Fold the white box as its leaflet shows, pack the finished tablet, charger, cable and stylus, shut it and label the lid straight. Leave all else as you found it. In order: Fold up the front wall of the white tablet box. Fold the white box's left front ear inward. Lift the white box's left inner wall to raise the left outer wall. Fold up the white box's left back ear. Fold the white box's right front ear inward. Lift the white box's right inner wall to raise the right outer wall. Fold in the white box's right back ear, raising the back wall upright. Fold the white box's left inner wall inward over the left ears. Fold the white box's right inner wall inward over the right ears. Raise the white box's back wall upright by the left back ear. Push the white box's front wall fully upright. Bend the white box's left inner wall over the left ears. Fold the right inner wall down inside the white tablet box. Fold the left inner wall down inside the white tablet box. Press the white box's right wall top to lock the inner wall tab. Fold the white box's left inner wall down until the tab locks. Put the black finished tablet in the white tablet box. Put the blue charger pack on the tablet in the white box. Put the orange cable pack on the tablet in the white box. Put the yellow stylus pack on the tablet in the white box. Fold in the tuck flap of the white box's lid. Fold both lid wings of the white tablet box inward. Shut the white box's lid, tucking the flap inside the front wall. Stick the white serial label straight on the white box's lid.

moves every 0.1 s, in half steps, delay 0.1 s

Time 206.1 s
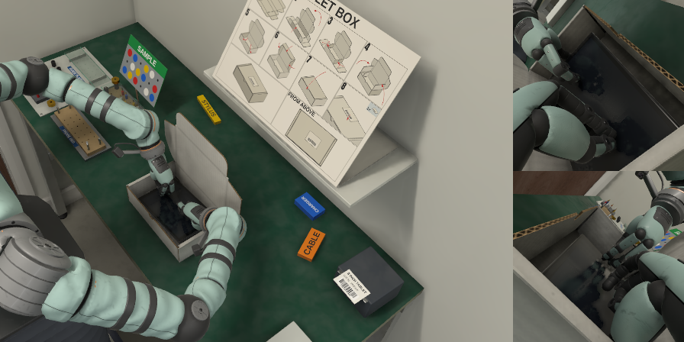C550 R476800453483596521439473574035t511506591i513569592m505536562e483744361 L456798477495600505430493571000t512465604i518458606m504459605e376730508

Rt501500498 L498510498
Rt500497501i500504504 L498510500
R500494500498500498500t500497502 L496512501
R500492500496500497500t503495504i500506507 Lt501496498i501499500
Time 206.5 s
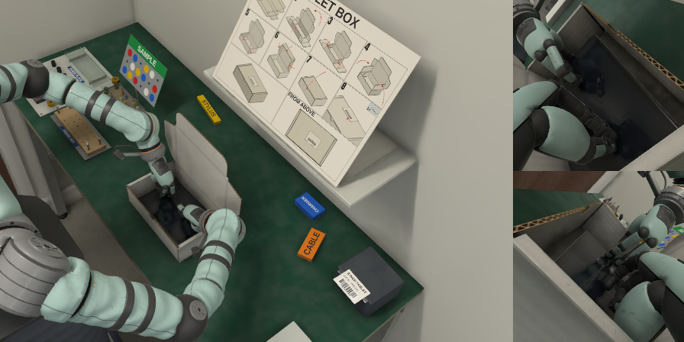C550 R476802453484597520438474574034t511507591i513571592m505536562e482745362 L456799476496600505430494571000t511467604i518461605m504459604e376731507

R500490500495500497500t502493506i500506507 Lt501492497i500501499
R500488500493500494500i500505506 Lt503482493i499507497m500504498
R500486500491502492500t501492506i501506506 Lt504473487i498513493m501507496
R500486500491502492500t501492505i502505505 L495512503i498514493
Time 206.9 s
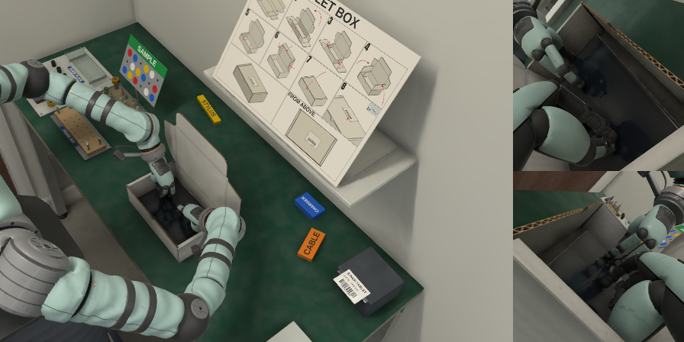C550 R476801453485597518438477575043t513502598i512579600m505536562e483744362 L456799476496600504430494571000t511466604i518461604m503460604e376731507

R500488500491500492500t500494504i501503504
R500490500491500492500t503498502i500500501 Lt505476488
R498496502491500494500t500500501i499501500
R498498502493500494500t499498500i499503499
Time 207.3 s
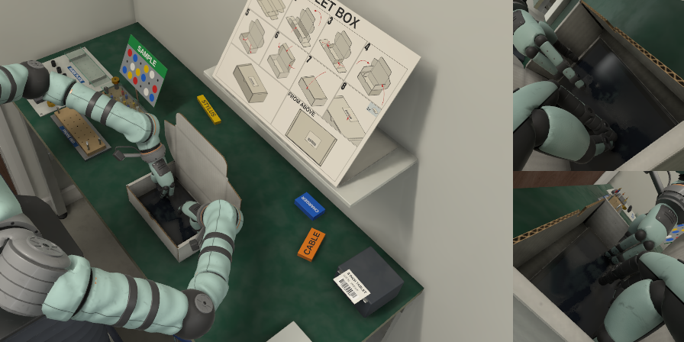C550 R476800453491599512437484576054t514493604i514584605m505536562e486740363 L456800477496600505430494571000t512463603i518461604m507460604e376731507

R498500500495500495500t498497500i500504499
R498496500496500497500
R498486500496500497500
R498468502 L496500501
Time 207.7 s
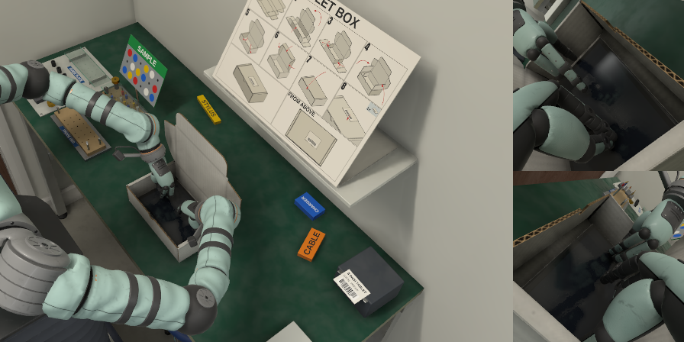C550 R476800453494599508437490577059t513491604i513587604m505536562e487739364 L456800477496600505430494571000t512463603i518461604m506460604e376731507

R497446504 L496488501
R495432505 L496468501i498515492e501478513
R491430506 L496442501
R489444506 L493428503
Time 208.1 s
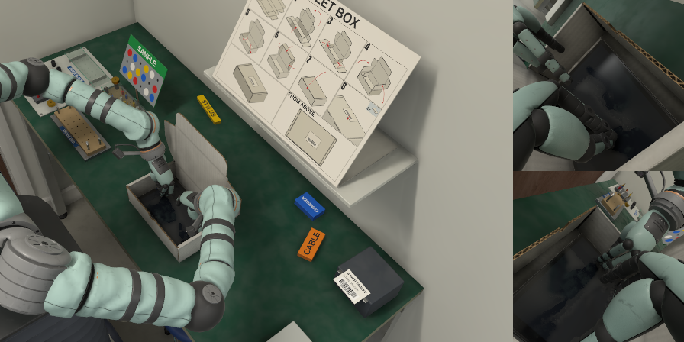C550 R476790454495600507437491577059t513491604i513588604m505536562e490734363 L456797477495600505430493571000t512463603i518461605m507459605e376729509

R493472503 L489426506
R496492499 L488442508
L495470505
Lt504479489i499513493m497507496
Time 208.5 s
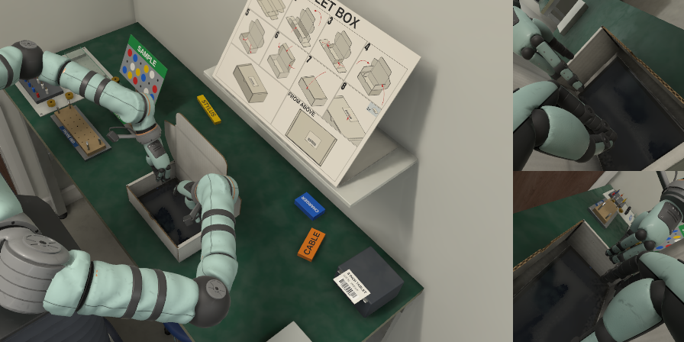C550 R474783455495600507437491577059t513491604i513588604m505536562e492730363 L454783478496600505430493571000t512463603i518461604m507459605e373721514

Lt502487494i499507496m497504498
Lt502495498i501501500m498501500
Lt502501500i502498501m500499501
hold
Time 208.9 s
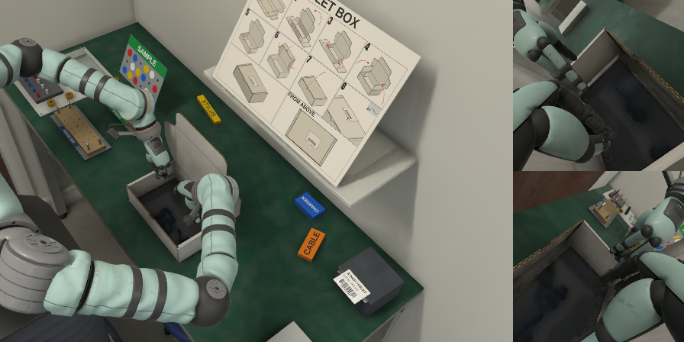C550 R474783455495600507437491577059t513491604i513588604m505536562e492730363 L454783479495600505430493571000t510462603i518460605m503458605e373720514

R498498498
hold
hold
R506498489 L504522493
R512500480 L508548489m500501499
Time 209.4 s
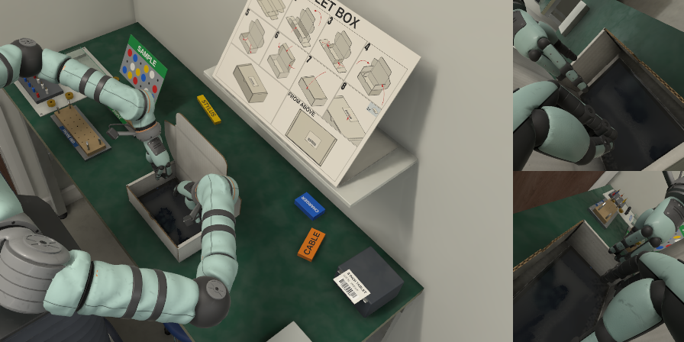C550 R474783455495600507437491577059t513491604i513588604m505536562e492730363 L454783479495600505430493571000t511464603i519459605m503458606e373720514

R515502479 L508558489
R514502480 L504556493
R509504487 L501546496
R501508494 L498532498m501501500
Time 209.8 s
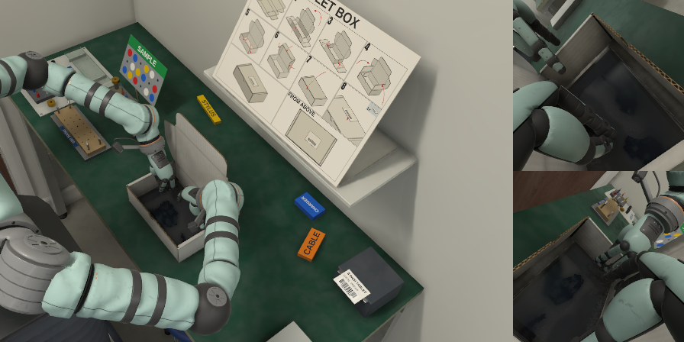C550 R477784451495600507437491577059t513491604i513588604m505536562e492730360 L456793477495600505430493571000t511464603i519459605m503458605e376728510

R498508500 L498518500
R498508500 L498512500
R498506500 L498508500
R498504500 L496506499
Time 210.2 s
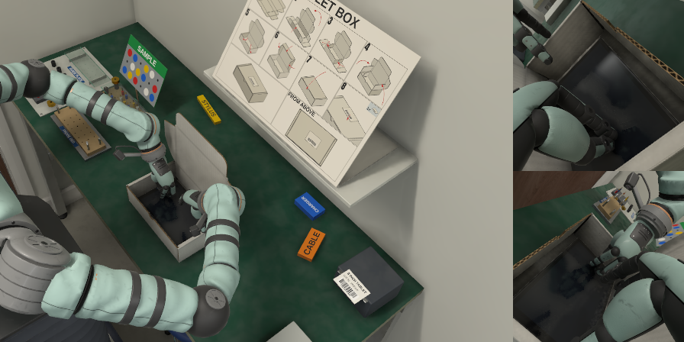C550 R478786450495600507437491577059t513491604i513588604m505536562e492731359 L456800477495600505430494571000t511465603i519460605m504459605e376731507

L499506496
L503506495
R500502500500500500500 L504506491t501493498i500501500m500501500
L506506489t503483493i499508496m500504498
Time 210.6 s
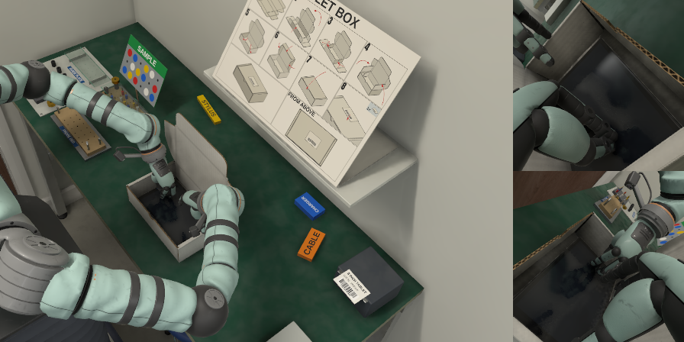C550 R478786450495600507436492577060t512490603i513588604m505536562e492731360 L457800476496600505430493571000t511466604i519461604m504460604e377731507

R500500498 Lt504474487i498513493m500507496
Rt501502501 L501502494t504475487
R498492498 L498488498t504479489i497509495m501505497
R498484500 L498468500i499511494
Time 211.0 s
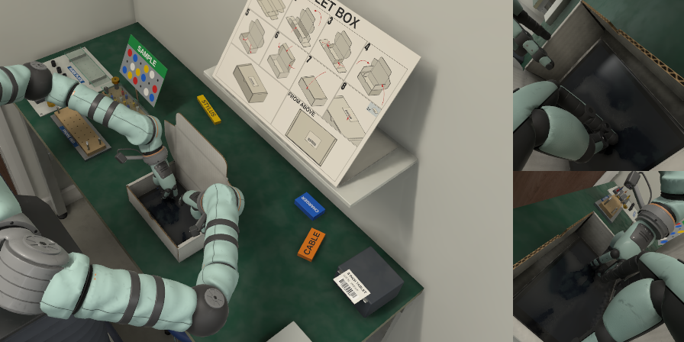C550 R478786450495600506437492577059t513490603i513588604m505536562e492731360 L458800475495600505430493571000t511459601i518464603m502462603e378731506

R496476501 L495438503t505482491i499512494
R496472499 L490418508i499513493
R496480499t500499500 L488428508
L488448508t505484492i498512494
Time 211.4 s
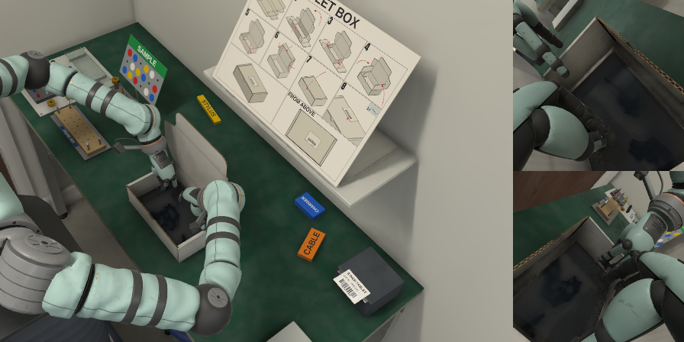C550 R478783450495600507437492577058t513492604i513588604m505536562e493729359 L457791476495600505430493571000t511458601i517463604m502460604e376725511

L493472505i498511494m502506497
Lt502498499i500502499m502501499
Lt501502501i500498501m501500501
Lt500505501i501497501m501499501
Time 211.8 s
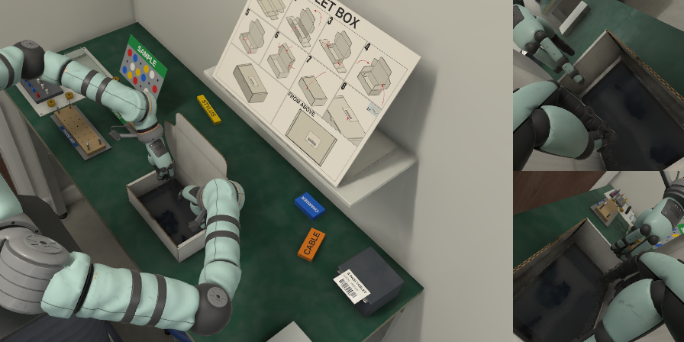C550 R478782450495600507437491577059t513491604i513588604m505536562e493729359 L456782477495600505430493571000t511458602i518463604m503460604e375721513

hold
Li501499500
Lt499502500
Li501498501
Lt498502500m499499501
Lt498502500i502497501
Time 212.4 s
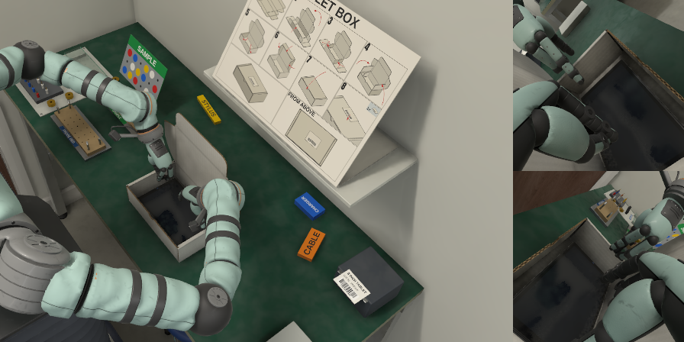C550 R478782450495600507437491577059t513491604i513588604m505536562e493729359 L456783477495600505430493571000t512460602i519461604m503460605e375721513

hold
hold
hold
Lt497503500
hold
Li502497501
hold
Lt497502500
hold
Lt497502500
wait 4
Li500499500
hold
hold
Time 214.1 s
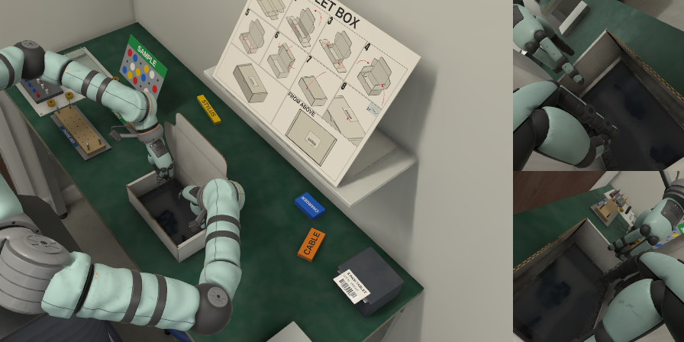C550 R478782450495600507437491577059t513491604i513588604m505536562e493729359 L456783477495600505430493571000t511461601i521460605m503460605e375721513

L498496500
R498496500
Re505500503 Le505498505
Re510504502 L498496498e506502509
R498496498e512510500 L500494500e504508509
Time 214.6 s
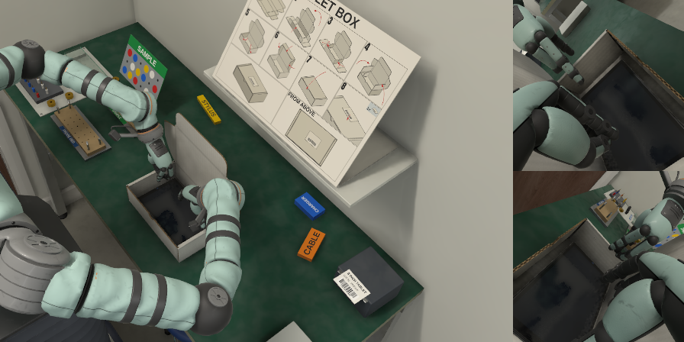C550 R478782450495600507436491577059t513491604i513588604m505536562e493729359 L456783477495600505430493571000t511462601i521461605m503460605e375721513

Re512512500 Le504510511
R498494500e514514501 L498494498e503514513
R498494500e516518501 Le505516515
Re518518502 Le505516515
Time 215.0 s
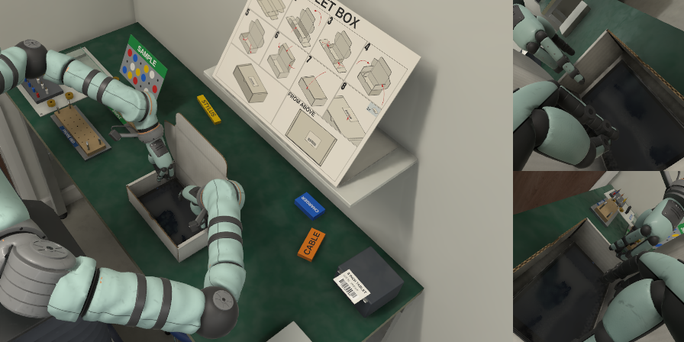C550 R478782450495600507437491577059t513491604i513588604m505536562e496731359 L456782477495600505430493571000t511462601i521461605m503460605e375723516

Re518520502 Le505518515
Re518520502 Le505518515
Re520520504 Le507518516
Re520520504 Le507520516
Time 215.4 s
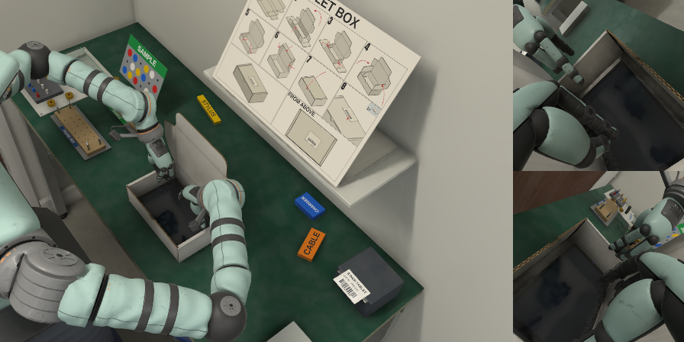C550 R478782450495600507437491577059t513491604i513588604m505536562e500736358 L456782477495600505430493571000t511462601i521461605m503460605e376727520

Re520522504 Le507520516
Re519522506 Le509520516
Re519522506 Li501497501e509522516
Re519522506 Le509522516
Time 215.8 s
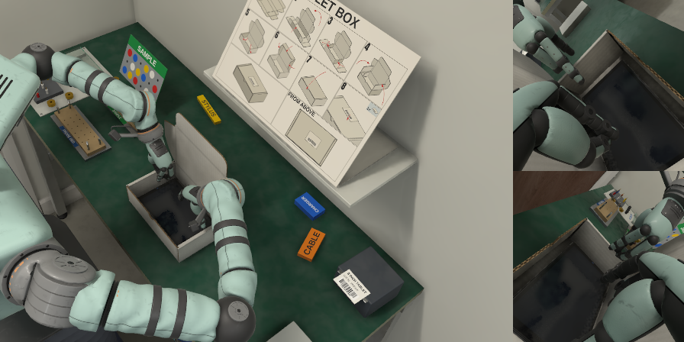C550 R478781450495600507437492577059t513491604i513588604m505536562e505740359 L456782477495600505430493571000t511462601i521461605m503460605e377731523

Re517520506 Le509520514
R498498500e515518507 L498498498e508518512
Re511516506 Le508516510
R496498497e509514506 Li500499500e507514507
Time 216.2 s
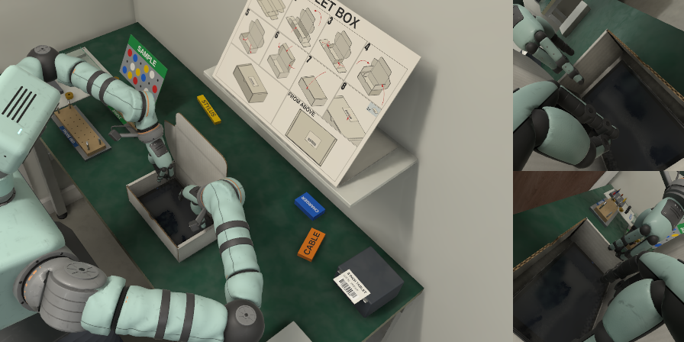C550 R478781450495600507437492577059t513491604i513588604m505536562e509744359 L456782477496600505430493571000t511461601i521459605m503460605e378735527

Re505510505 L498500500
R498500500
R498500500
hold
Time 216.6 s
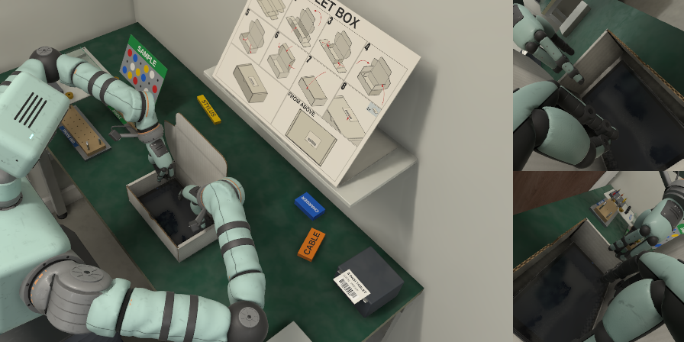C550 R478781450495600507437491577059t513491604i513588604m505536562e510746360 L456782477496600505430493571000t511462601i520460605m503460605e379736528

Lt496502500
hold
hold
L498498500i501498501
hold
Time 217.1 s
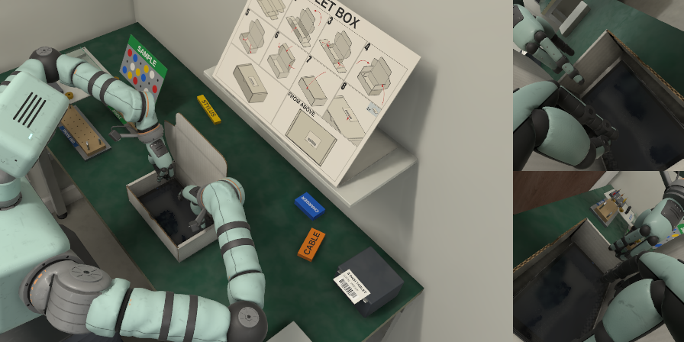C550 R478782450495600507437491577059t513491604i513588604m505536562e510746360 L456782477495600505430493571000t511462601i520460605m503460605e379736528

hold
hold
Rm500500503
Ri502501500m499503517
Rt499499500i504501500m498521536
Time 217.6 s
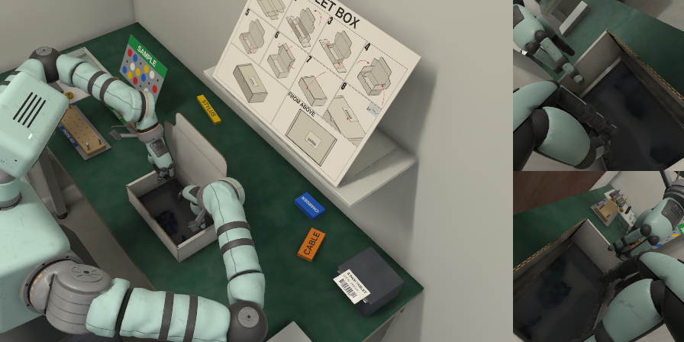C550 R478782450495600507437491577059t513491604i513588604m505536564e510746360 L456782477495600505430493571000t511462600i521458605m503460605e379736528

Ri504501500m498541538 Li500501500
Rm499549525
Rm500531508 Li499501500
Rm500518500
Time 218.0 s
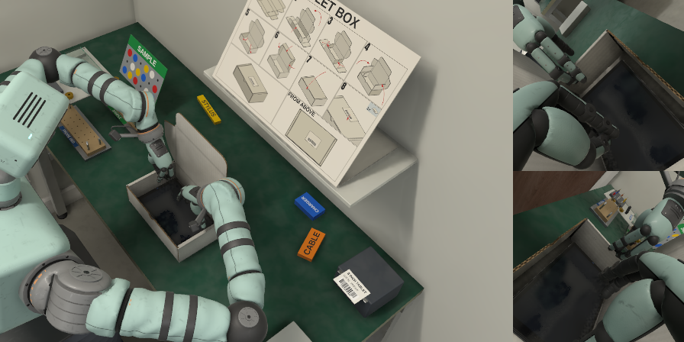C550 R478782450495600507437491577081t513490603i517589604m503579606e510746360 L456782477495600505430493571000t511462600i521459605m503460605e379736528

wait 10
Li499501500
hold
hold
hold
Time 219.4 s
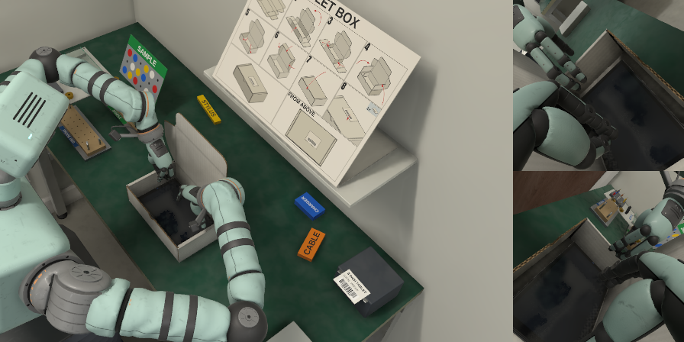C550 R478782450495600507437491577081t512490603i518589604m503590605e510746360 L456782477495600505430493571000t511462600i520459605m503460605e379736528

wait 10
R514494480t500508501i500493501m500495500 L487494516500498500500t497503500i499500500m500497501
R535492460t500509501 L473488531500494500500t496512502i501493502m499489502
R552490443i500493501m500495500 L470486537500480500500t496525502i501480503m498477503
R564490429i500497500m500495500 L470486537500468500500t499528501i501476501m500474501
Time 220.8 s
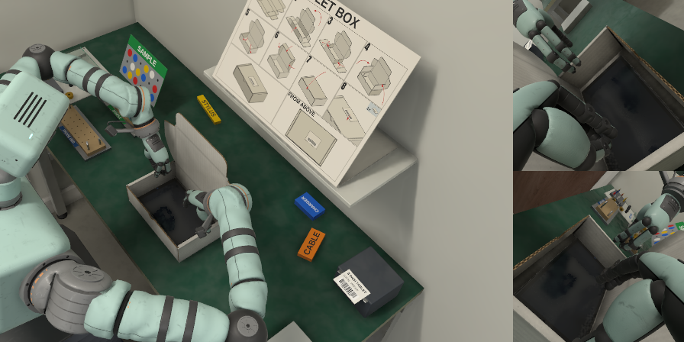C550 R483781445495600507436491577074t513497604i517582605m503585605e510745355 L452781482495600505427493568001t509468601i520455606m502454606e375735529

R566494426498506500500t500503500m500499500 L472488537500464500500t501520500i499480499m501483499
R563496431498514500500t500510501i500494501m500496500 L473490539500464500500t502510500i499487498m502490498
R558498438498524500500t500499500i501500500 L473490539500462502500t502503501i498494498m501496499
R552498445498532500500t500497500i500501500m500498500 L473490541500462502500
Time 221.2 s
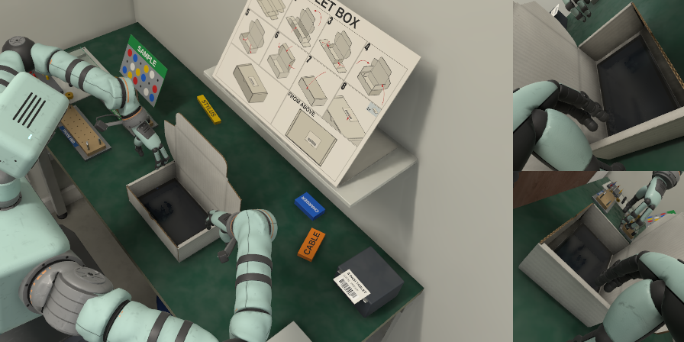C550 R498780429495600507443491581064t513503605i517578606m503582605e507740338 L447779491494600503411493545046t510491603i520433607m503432606e363731530

R554500454496536501500 L475490542500464500500t501499501
R561504463496536501500 L477492542500464500500t501499501
R565506483498536500500 L479494543502462500500t501499501
R567508500498536500500 L479494543502462500500
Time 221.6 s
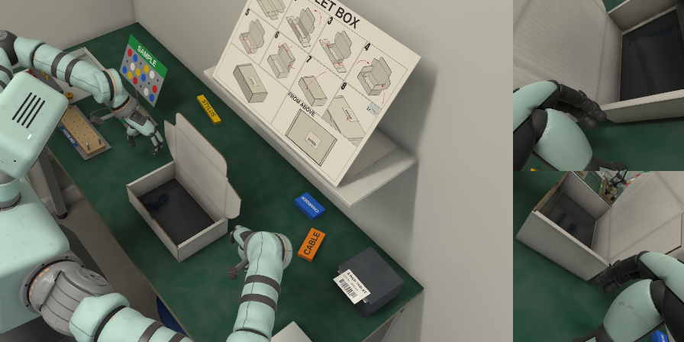C550 R511781420496600506466493594069t512499605i517580606m503580605e502734327 L441778500493600501402493518047t511491604i518432606m503431606e354727530

R566512518496536499500 L479494543500464500500t501499500
R561512533496536497500 L479494543500464502500t502499501m500501500
R559512541498536498500 L479494545500464502500
R556510544498536500500 L481492543500464500500t501500500
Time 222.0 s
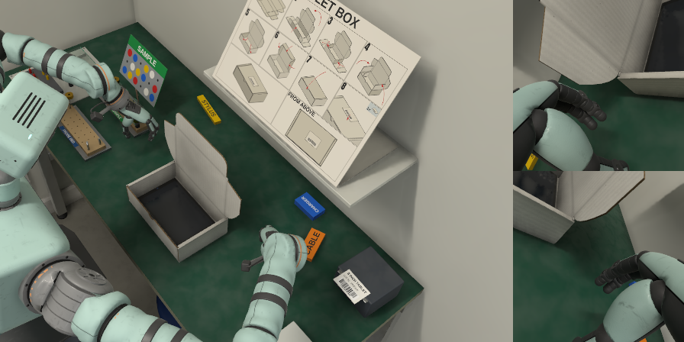C550 R526784425498600505493495600069t512499605i517580606m503580605e504736331 L437777509492600499401492490046t512490605i518432606m503431606e347724529

R553510548498538500500 L485494532500472500500
R551510549498538498500 L487494522502480500500
R548508553498536498500 L492496511
R548508557498536498500
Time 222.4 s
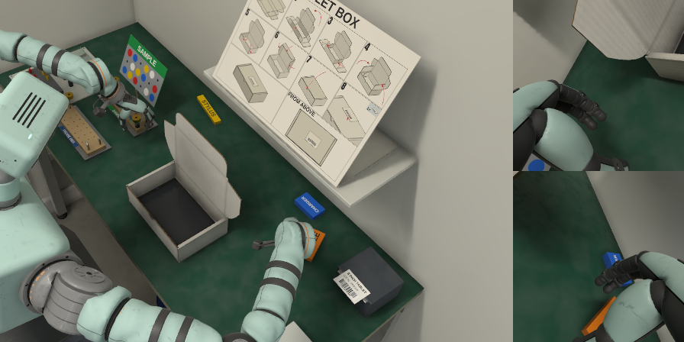C550 R538787435498600503521497598069t512499605i517580606m503580605e507740341 L434776516493600498405492471046t513490604i518432606m503432606e343721527

R545508558498538498500
R540506561498538498500
R536502563498536498500
R533502566498536498500
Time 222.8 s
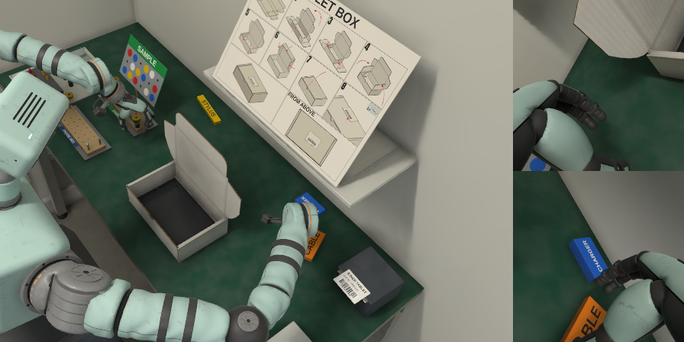C550 R547790446499600502545499589069t512499605i517580606m503580605e510743356 L434776516493600498405492471046t513490604i518432606m503432606e343721527

R531502568498536498500
R529500569498536498500
R520500573498536498500
R511498576498532498500
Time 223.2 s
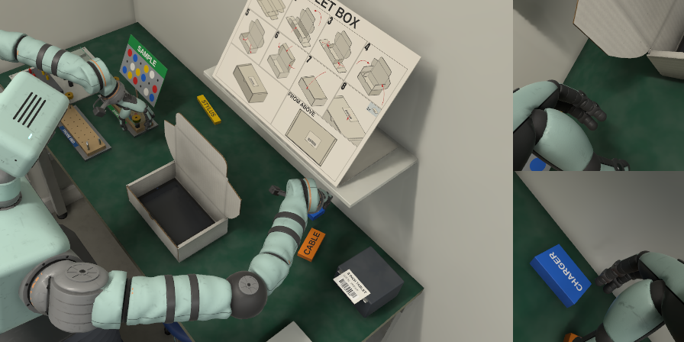C550 R556791462499600501570500572069t512499605i517580606m503580605e510744374 L434776516493600498405492471046t513490604i518432606m503432606e343721527

R501496566498518498500
R493494552498506498500
R492494527
R494494509
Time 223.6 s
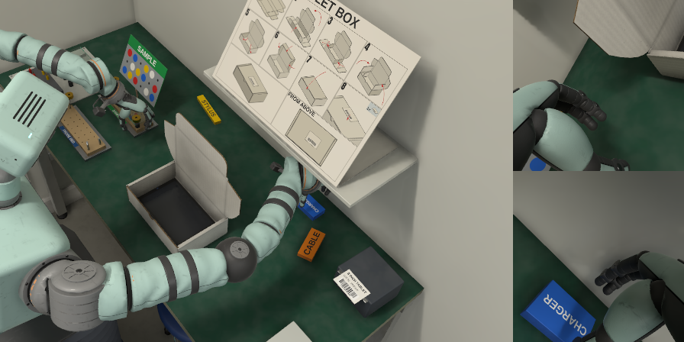C550 R557791475499600499578501563067t512499605i517580606m502577606e505743393 L434776516493600498405492471046t513490604i518432606m503432606e343721527

hold
Rm501504500
hold
Rm502505499 L500498500
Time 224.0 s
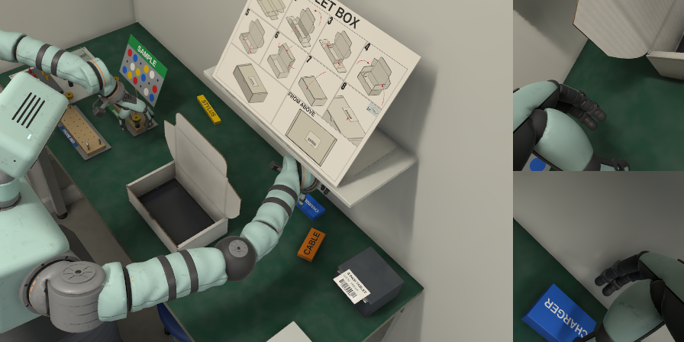C550 R557791475500600500578500562067t512499605i517580606m502578606e504743394 L434776516493600498405492471046t513490604i518432606m503432606e343721527

Rm502505499 L502498500
Rm502506499
Rm502506499
Rm502507498
hold
Rm503507498
R496502499500498498500i500501500m501502499
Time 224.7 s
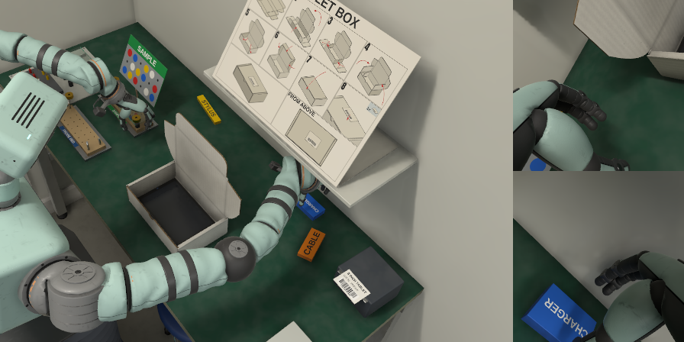C550 R557791475500600500578500562067t512499605i517580606m503578606e504743394 L434776516493600498405492471046t513490604i518432606m503432606e343722527

R491512494505496495500t500505500i500498500m501499499e510506480
R489528494505496495500t501510501i500494501m500496500
R493540494t501515501i500490501m500493501
R496538497t500512500i500492500m500494500
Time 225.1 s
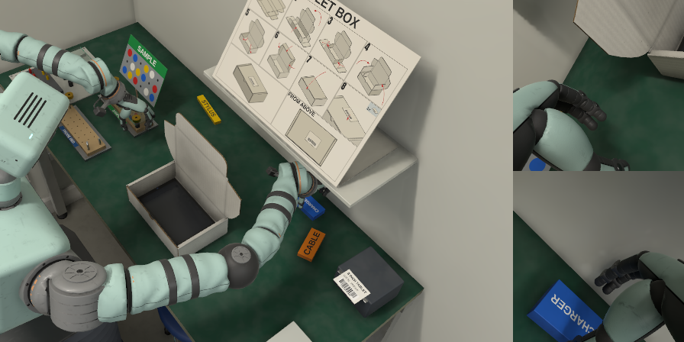C550 R556795475503600503578495563062t513503605i517578606m504578605e506745390 L435777517493600498405492471046t513490604i518432606m503432606e343722528

R496532497t499497499i500501499m500499500
R496520497t499495499i500505499 L498498498
R496508497t500492499i500503499
hold
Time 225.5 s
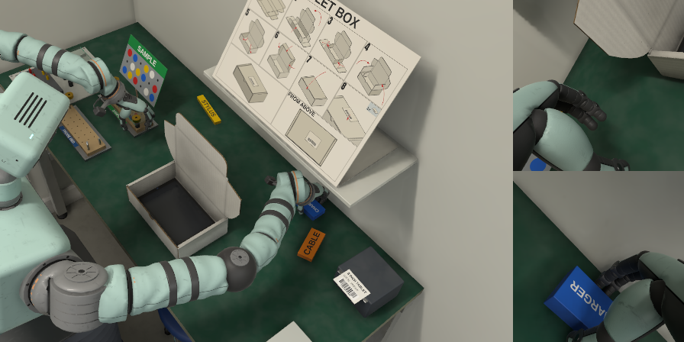C550 R556802474503600503577495563053t513508605i517574606m504574605e505749391 L435777516493600498405492471046t513490604i518432606m503432606e343722528

Rt500495500
R498500498500500498500t500505500i500496500m500495500
Ri500494500
Rt500505500m500495500
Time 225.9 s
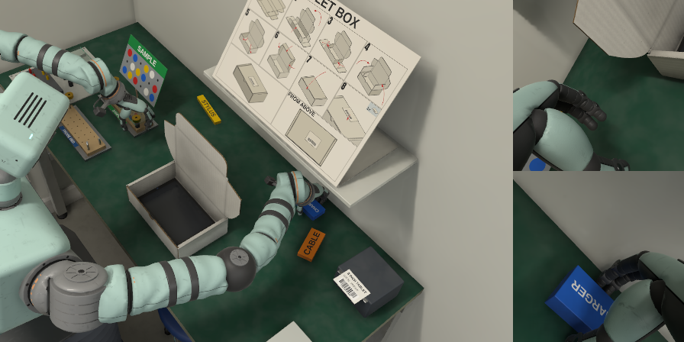C550 R556803474504600503577495563055t513506604i517574605m504573605e505749391 L435777516493600498405492471046t513490604i518432606m503432606e343722528

Rt500505500i500495500m500495500
Rt500505500i500495500m500495500
R498500498i500495500m500495500
Rt500505500i500495500m500495500
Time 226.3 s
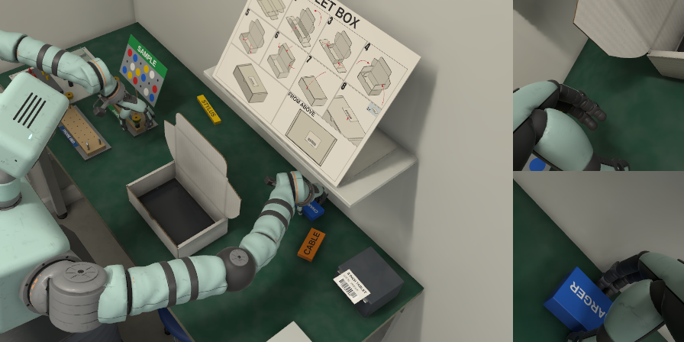C550 R556803474504600503577495563046t513509604i517567605m504567605e505749391 L434777516493600498405492471046t513490604i518432606m503432606e343722528

Rt500501500i500495500m500495500
Rt500505500i500499500m500499500
Rt501512499i500496499m500499499
Rt501518498i500492499m500497499
Rt501518498m500496499
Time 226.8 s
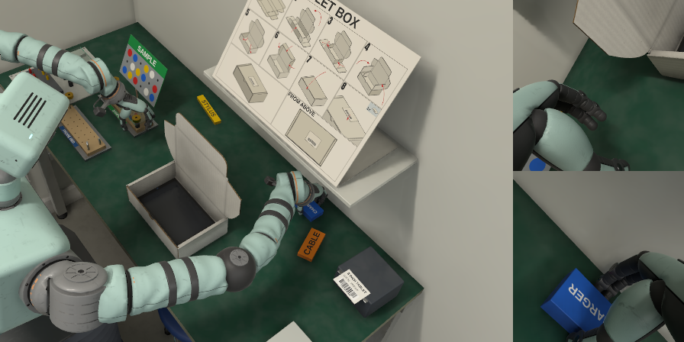C550 R556803474504600503577495563041t513510604i517563605m504564605e505749391 L434777516493600498405492471046t513490604i518432606m503432606e343722528

R498494498t501519497i500489498m500494498
R497484495m500493499
R491464492
R484440487
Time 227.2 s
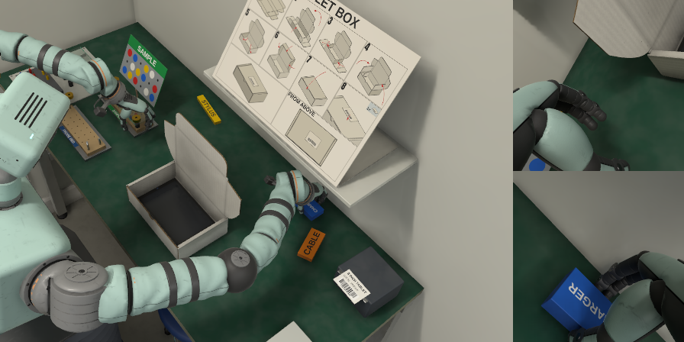C550 R555801474504600503577495563039t513511604i518563605m504564605e505748390 L435777517493600498405492471046t513490604i518432606m503432606e343722528

R484444487
R491470492 L498496498
hold
hold
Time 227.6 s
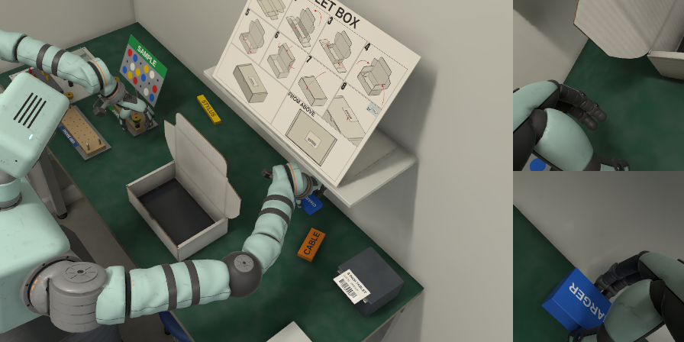C550 R553792472504600503577495563039t513511604i518563605m504564606e507744386 L435776516493600498405492471046t513490604i518432606m503432606e343722527

hold
R497490454
R492484411
R483484394e517482395
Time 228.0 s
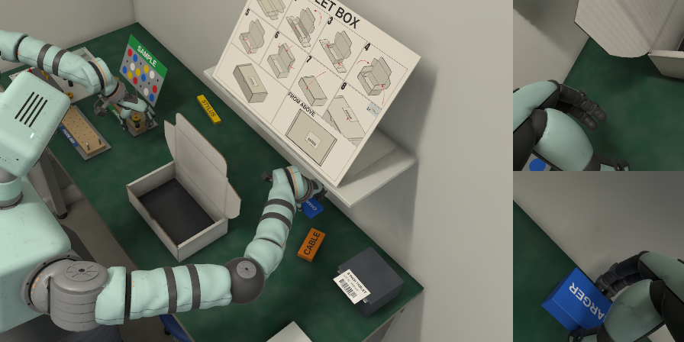C550 R553792466504600503577495563039t513511604i518563605m504564606e509744382 L435777517493600498405492471046t513490604i518432606m503432606e343722528

R474484397e511476398
R459484404
R446486413
R435482419
